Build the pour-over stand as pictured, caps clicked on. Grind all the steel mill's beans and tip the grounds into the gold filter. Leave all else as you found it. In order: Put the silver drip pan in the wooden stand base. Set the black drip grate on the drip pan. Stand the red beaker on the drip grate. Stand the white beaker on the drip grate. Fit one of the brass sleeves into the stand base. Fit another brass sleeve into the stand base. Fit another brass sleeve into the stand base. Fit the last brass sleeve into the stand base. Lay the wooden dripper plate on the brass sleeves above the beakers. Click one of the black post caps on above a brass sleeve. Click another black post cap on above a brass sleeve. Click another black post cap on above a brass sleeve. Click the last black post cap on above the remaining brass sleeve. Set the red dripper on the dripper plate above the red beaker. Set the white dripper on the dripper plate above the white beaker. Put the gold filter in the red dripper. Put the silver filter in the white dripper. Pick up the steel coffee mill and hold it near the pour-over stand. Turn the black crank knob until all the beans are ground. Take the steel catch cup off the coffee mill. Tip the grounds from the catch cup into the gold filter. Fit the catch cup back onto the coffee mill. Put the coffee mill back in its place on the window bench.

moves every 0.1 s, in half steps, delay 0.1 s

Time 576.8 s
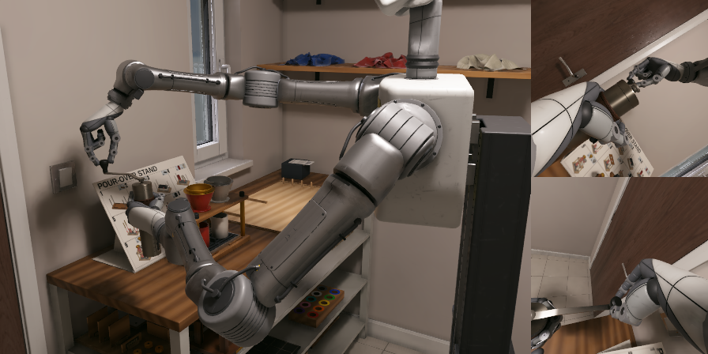C515 R398567575507600496407505463008t516534634i516567636m508549568r489546560e504528615 L424590566498484599600508503000t518459621i522454600m506467592r491472580e488600439

R624494558t505518494e583510628 Lt510454477
R612494530t505518494e569504591 Lt510453475
R574496507t505517495 Lt509456478i499498457
R533500496t505517495 Lt510455477
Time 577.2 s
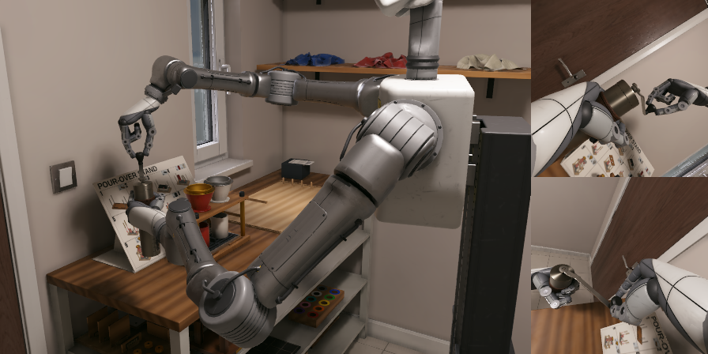C515 R420566586506600496407504463007t516535634i516568636m508549568r489546560e519529636 L424590567498484599599510504000t518459621i522455600m506467591r491472580e489601439

Rt505517495 Lt510454476
Rt505517494 Lt510453475m500489465
Rt505517494 Lt509456478
Rt505517494 Lt509455478
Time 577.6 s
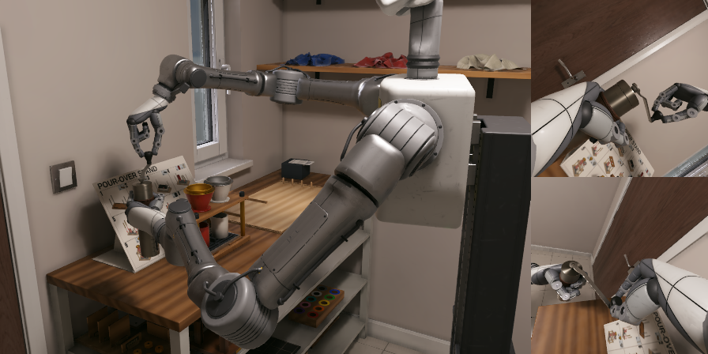C515 R421566585507600496407505463008t516535634i516568636m508549568r489546560e519529637 L424590566498483599599510504000t518459621i522455600m506467591r491472580e489601440

Rt505517495 Lt510454477
Rt505517495 Lt510453475
Rt505517495 Lt509456478
Rt505517494 Lt510455477
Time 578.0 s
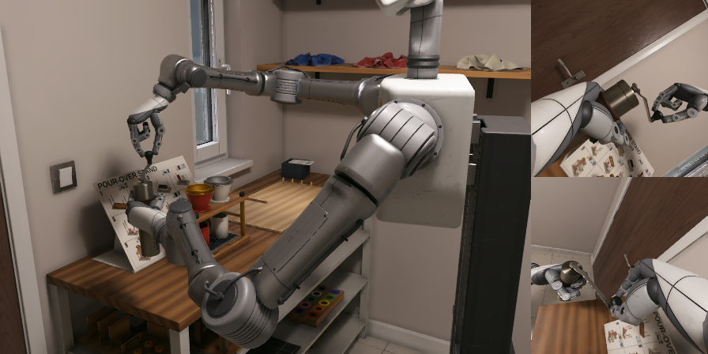C515 R421566585507600495407505463008t516534634i516568636m508549568r489546560e519529637 L424590566498483599599510504000t518459621i522455600m506467591r491472580e489601440

R527502497t505517494 Lt510454476
R566498495t505517494 Lt510453475
R609494479t505517495 Lt509456478
R641490448t505517495 Lt509455478
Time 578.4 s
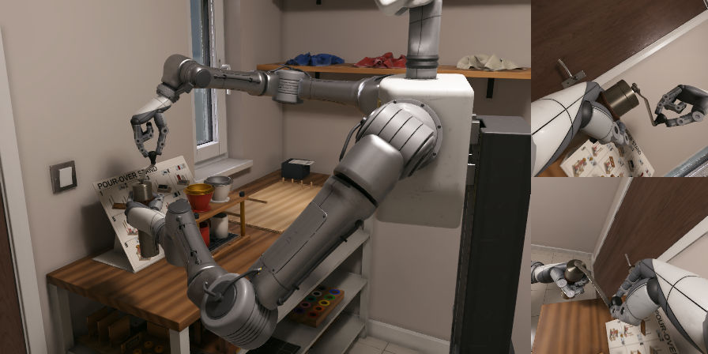C515 R429565584507600496407505463008t516534634i517568636m508549568r489546560e526529643 L424590566498483599599510504000t518459621i522455600m506467591r491472580e489602440

R642488407t505517495 Lt510454477i500498457
R619490369t505518494e491490492 Lt510453475
R577494341t505518494 Lt509456478
R531496325t505518495 Lt510455477
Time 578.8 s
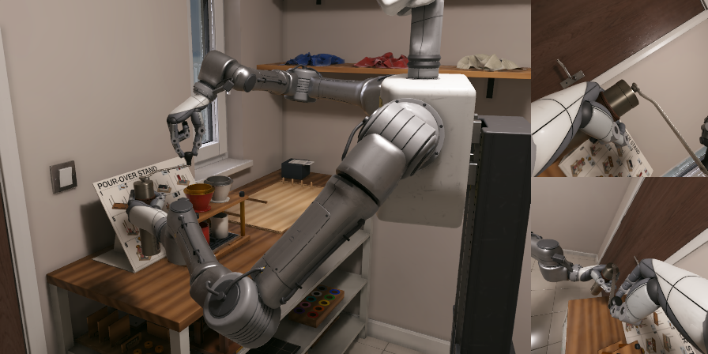C515 R454563564506600496407504463008t516534634i517568636m508549568r489546560e526528643 L425590566498483598599511504000t518459621i522455599m506467592r491472580e489602440

R484498325t505517495 Lt510454476
R441498337t505517495 Lt510453475
R404500363t505518494 Lt509456478i499498457
R372504394e430496366 Lt509455478
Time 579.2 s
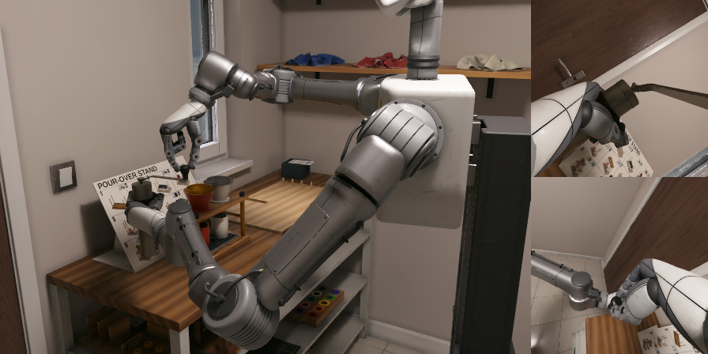C515 R447563530509600496407507463008t516534634i517568636m508549568r489546560e505527616 L424590566498482598599509504000t518459621i522455599m506467592r491472580e489602440

R351506435 Lt510454476e493494505
R335508479 Lt510453475
R344510523 Lt509456478
R363508561 Lt509455477
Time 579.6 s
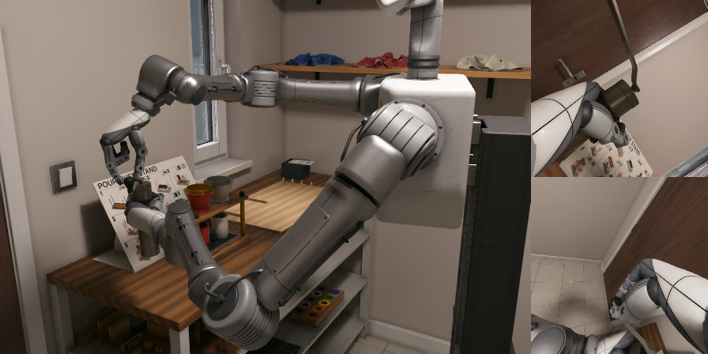C515 R416565518510599496408508463008t516533634i517567635m508549568r489546560e496526591 L424590565498482598600509504000t518459621i522454599m506467592r491472580e489602440

R386506583t505518494 Lt510454476
R424504586t505518494 Lt510453475
R457504580t505519494 Lt509457479
R470502576t505519494 Lt509455478
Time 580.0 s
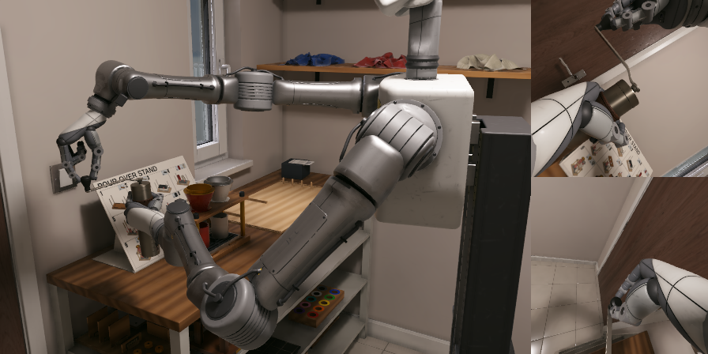C515 R394567533509599495408507462008t516533634i517567635m508549568r489546560e494526580 L424590566498482598600508503000t518459621i522454600m506467592r491472580e489602440

R475502575t505519494 Lt510454476
R484504580t505518494 Lt510453475
R503502600t505519494 Lt509456478
R517502623t505519494i502484494e511508599 Lt509455477
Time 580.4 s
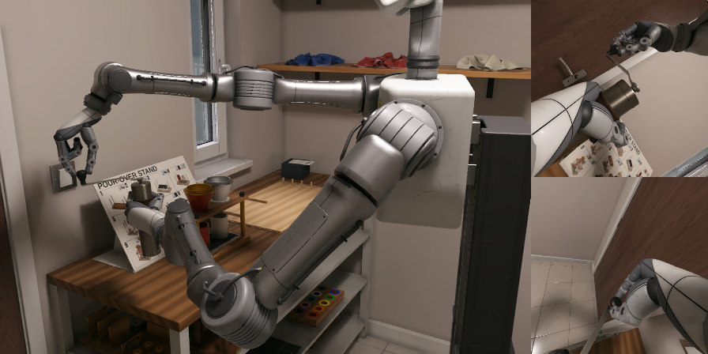C515 R388568548508600495407506463008t516533634i517566635m508549568r489546560e494525579 L424590566498482598600507503000t518459621i522454600m506467591r491472580e488601440

R537500633t505519494e523516634 Lt510454476e499500506
R560498620t505518494e537522647 Lt510453475
R577498605t505518494e553522648 Lt509456478
R598494588t505518494 Lt509455478
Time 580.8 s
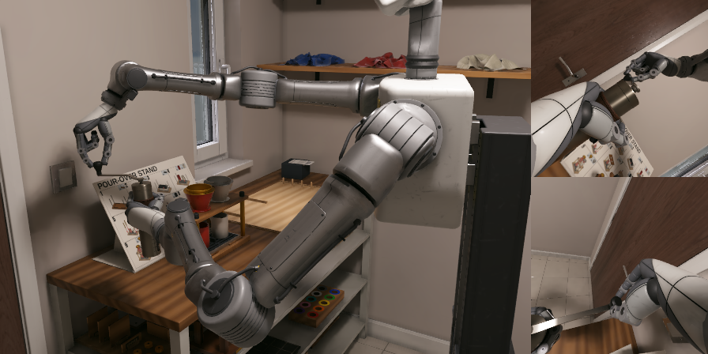C515 R394568570507600496407505463008t516534634i516568635m508549568r489546560e499527602 L424591567498483599600508503000t518459621i522454600m506467592r491472580e488600439

R631492574t505517494 Lt510454476
R660490551t505517495i503482494 Lt510453475
R676490515t505517495 Lt509456478
R674488470t504516495e587496584 Lt509455477
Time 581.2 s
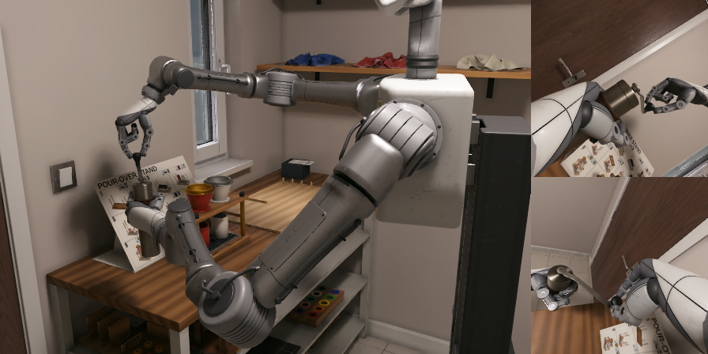C515 R422566585506600496407504463007t516535633i516568635m508549568r489546560e523531641 L424590566498484599599510504000t518459621i522455600m506467591r491472580e488601439

R660490423t504516495 Lt510454476
R631490381t504517495 Lt510453475
R594492350 Lt509457479m499489465
R552494332 Lt509455478
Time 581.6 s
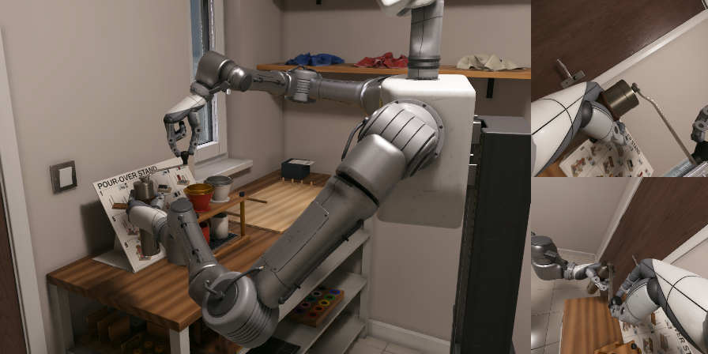C515 R450563572506600496407504463007t516535634i516568635m508549568r489546560e530530647 L424590566498483599599511504000t518459621i522455599m506467592r491472580e489602440

R509496325 Lt510454477
R465498331 Lt510453475
R421500348e404492363 Lt509456478
R387502379 Lt510455477
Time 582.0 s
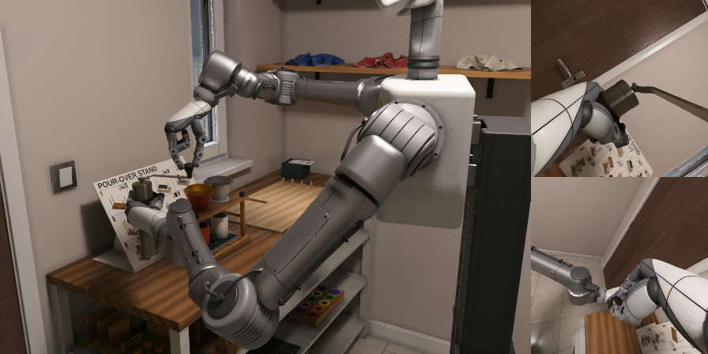C515 R450563534508600496407506463007t516535634i516568635m508549568r489546560e507528620 L424590566498482598599510504000t518459621i522455599m506467591r491472580e489602440

R359504414 Lt510454476
R343508458 Lt510453475
R337510504 Lt509456478
R350508543 Lt509455478m500489465
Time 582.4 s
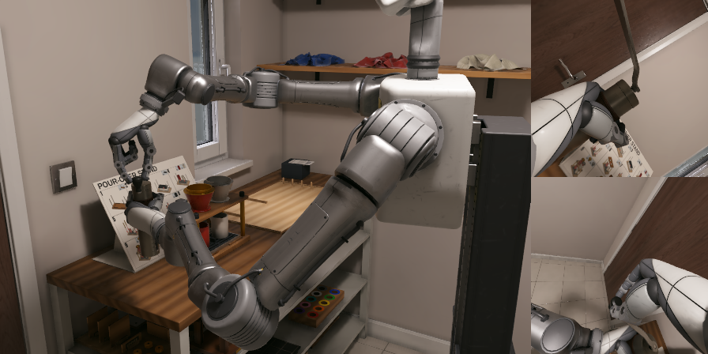C515 R420565518510599497408508463008t516534634i517567635m508549568r489546560e497527593 L424590565498482598600509504000t518459621i522454599m506467592r491472580e489602440

R377506574 Lt510454476
R401506590 Lt510453475
R429504589t505519494 Lt509456478
R462504577t505518494 Lt509455477
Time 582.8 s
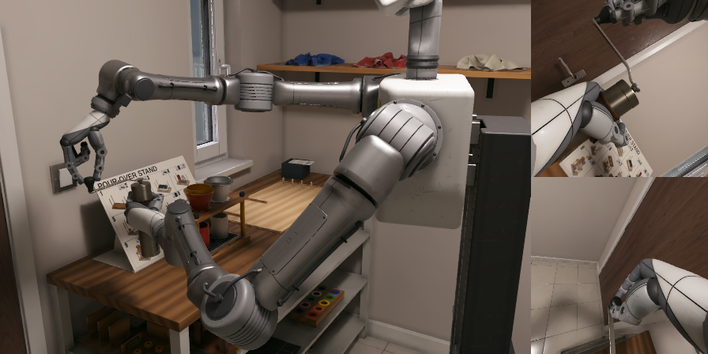C515 R395567532510599496408507462008t516534634i517567635m508549568r489546560e494526578 L423590566498482598600508504000t518459621i522454600m506467592r491472580e489602440

R483502564 Lt510454476
R491502563 Lt510453475
R493502564 Lt509457478
R493504564 Lt509455478
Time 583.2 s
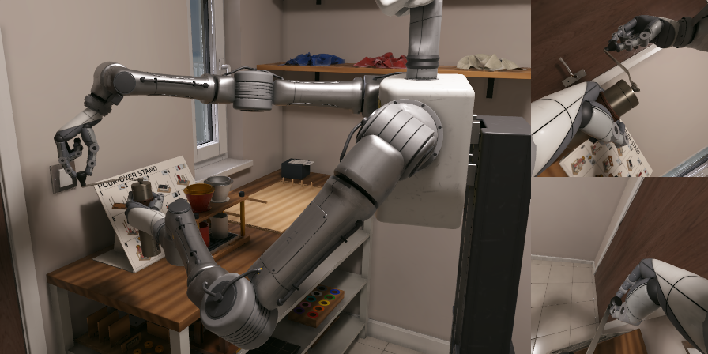C515 R390568544508600496407506463008t516534634i517567635m508549568r489546560e494525577 L424590566498482598600508503000t518459621i522454600m506467591r491472580e489601440

R497500560e501482460 Lt510454477
R510500557e502496537 Lt510453475e499502506
R520498556t505519494i502486495e508514591 Lt509456478
R527502564e510520593 Lt510455477e501508506
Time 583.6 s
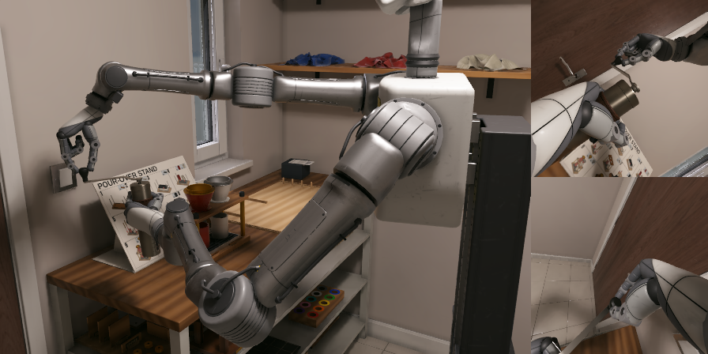C515 R388568554508600496407506463008t516533634i517566635m508549568r489546560e495524583 L424590565499483598600507503000t518459621i522454600m506467591r491472580e488600439

R528498562t505520494i502485495 Lt510454476
R526502557 Lt510453475m499489465
R523498553t505518494i503483494 Lt509456478
R540500562 Lt509455477
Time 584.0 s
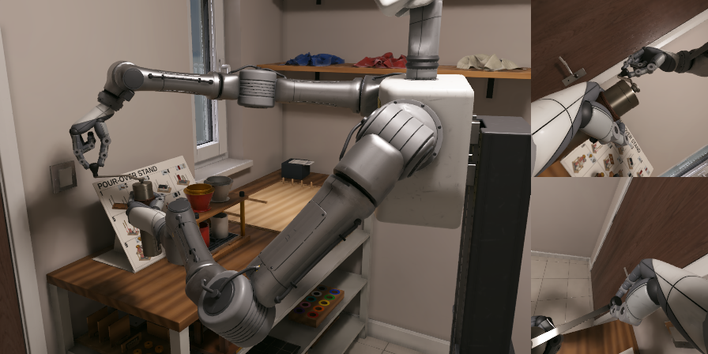C515 R392568566507600496407505463007t516534634i516567635m508549568r489546560e498526598 L424590567498483599600508503000t518459621i522454600m506467591r491472580e488600439

R571498582 Lt510454476
R601496595 Lt510453475
R638492583e594514657 Lt509457479
R665490556e608506647 Lt509455478
